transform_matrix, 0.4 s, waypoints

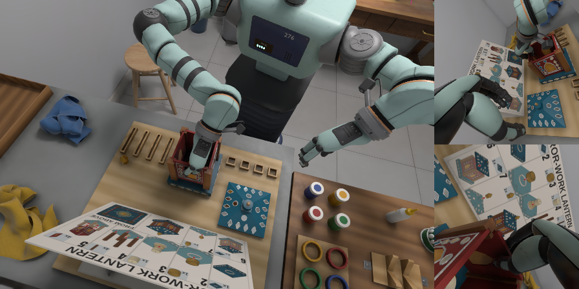R 593 -19 955, 10 -34 -93, 96 27 0, 3, tips 13 31 105, 18 46 105, 3 47 106. L 484 234 1104, 0 0 -100, -77 64 0, 39, tips 12 -14 105, 18 -65 106, 3 -65 106. Base. Camera 807 140 1543, -46 -20 -87, -50 86 7
right matrix: -0.252 0.963 0.099 0.593 0.899 0.271 -0.343 -0.019 -0.357 0.002 -0.934 0.955; gripper: 0.003; thumb: 0.013 0.031 0.105; index: 0.018 0.046 0.105; middle: 0.003 0.047 0.106
left matrix: -0.640 -0.768 0.003 0.484 -0.768 0.640 0.000 0.234 -0.002 -0.002 -1.000 1.104; gripper: 0.039; thumb: 0.012 -0.014 0.105; index: 0.018 -0.065 0.106; middle: 0.003 -0.065 0.106
base: 0.000 0.000 0.000

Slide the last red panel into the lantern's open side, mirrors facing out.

right matrix: -0.251 0.963 0.102 0.593 0.901 0.271 -0.339 -0.018 -0.354 0.007 -0.935 0.946; gripper: 0.002; thumb: 0.012 0.030 0.105
left matrix: -0.643 -0.766 0.002 0.484 -0.766 0.643 0.002 0.234 -0.002 0.000 -1.000 1.104; thumb: 0.012 -0.013 0.105
